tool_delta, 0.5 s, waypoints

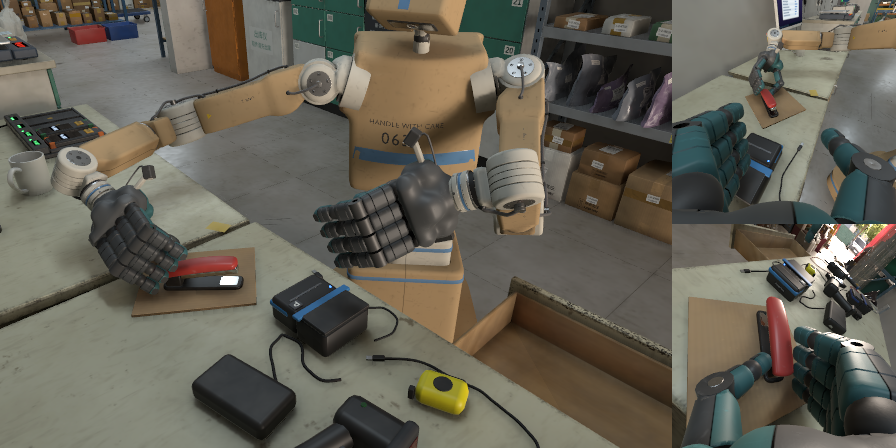R -313 543 776, 73 51 -45, -19 -48 -86, 29, tips 0 -31 180, 43 24 184, 14 24 184, -14 24 184, -43 24 184. L 29 418 736, -85 41 32, 35 1 94, 110, tips 0 69 180, 43 -66 183, 14 -66 183, -14 -66 183, -43 -66 183. Camera 723, 0 51 86, 100 0 0

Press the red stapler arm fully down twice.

R498503499500499500485t500505498i500498499m500498499r500498499l500498499 L500500500500500500501t500501500i500501500m500501500r500501500l500500500
